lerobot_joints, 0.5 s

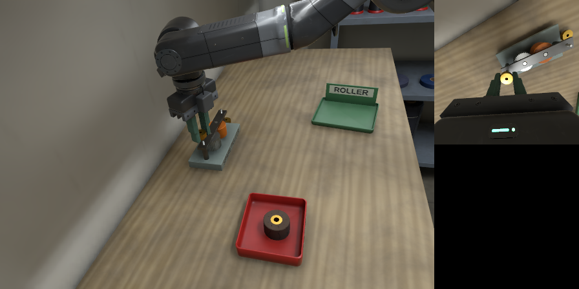R joints -13 62 36 0 83 -148, 764 98 105, 0 0 -100, -31 -95 0, 25. Torso joints 415. Base. Camera 461 625 526, 36 -71 -61, -93 -35 -14
{"j1.pos": -13.3, "j2.pos": 61.5, "j3.pos": 35.6, "j4.pos": -0.2, "j5.pos": 82.8, "j6.pos": -148.5, "grip.pos": 23, "t1.pos": 414.8, "forward.pos": 0.0, "left.pos": 0.0, "turn_left.pos": 0.0}

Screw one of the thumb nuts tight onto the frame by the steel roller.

{"j1.pos": -13.1, "j2.pos": 61.7, "j3.pos": 36.1, "j4.pos": -0.2, "j5.pos": 82.1, "j6.pos": -149.1, "grip.pos": 0, "t1.pos": 414.8, "forward.pos": 0.0, "left.pos": 0.0, "turn_left.pos": 0.0}
